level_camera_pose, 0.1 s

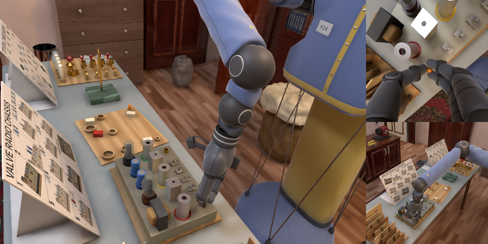R 101 563 505, -14 99 -7, 40 12 91, 0, tips 0 -11 177, 15 7 177, -15 12 179. Base. Camera 651, 4 55 83, 100 -8 0
R525641376486599493540512591000t500500500i500500500m500500500 B500500500

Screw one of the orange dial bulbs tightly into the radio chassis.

R525641377486599493575515565000t500506498i500500499m500491497
